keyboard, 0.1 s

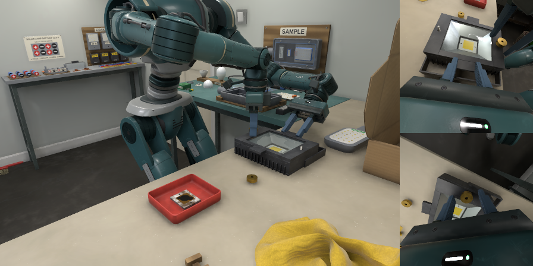R 154 311 798, 0 100 -1, 22 1 98, 54. L 271 324 789, -63 57 -53, -65 0 76, 39. Base. Camera 375, -1 37 93, 100 3 0

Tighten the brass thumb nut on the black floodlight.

R> q13 x40 L> x39
